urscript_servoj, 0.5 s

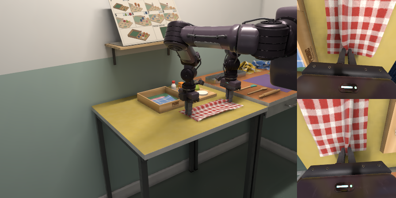R joints 93 25 -118 87 -63 2 65, 507 -121 15, 2 0 -100, 100 -3 2, 9. L joints 95 30 -121 87 -61 4 56, 516 168 15, 2 0 -100, -100 4 -2, 9. Torso joints 703. Base. Camera -388 918 539, 81 -46 -35, -51 -86 -6
servoj([1.6150, 0.4287, -2.0519, 1.5150, -1.1000, 0.0428, 1.1265]) # right
rq_move(235) # right
servoj([1.6505, 0.5175, -2.1129, 1.5166, -1.0600, 0.0773, 0.9701]) # left
rq_move(234) # left
set_torso([0.703])
set_base([0.000, 0.000, 0.0000])

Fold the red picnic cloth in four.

servoj([1.6489, 0.5029, -2.0228, 1.6213, -1.0973, 0.0216, 1.1498]) # right
rq_move(244) # right
servoj([1.6956, 0.5929, -2.0972, 1.6210, -1.0540, 0.0633, 0.9889]) # left
rq_move(245) # left
set_base([0.000, 0.000, 0.0001])
